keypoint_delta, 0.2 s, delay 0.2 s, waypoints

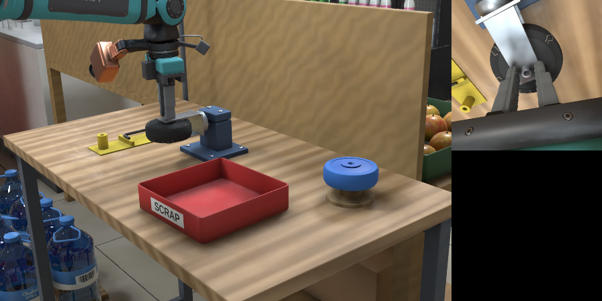R -139 362 1269, 0 100 0, 43 0 -90, 21. Camera 481, -1 34 94, 100 4 0

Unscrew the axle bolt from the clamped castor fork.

R499501500541499497460499504
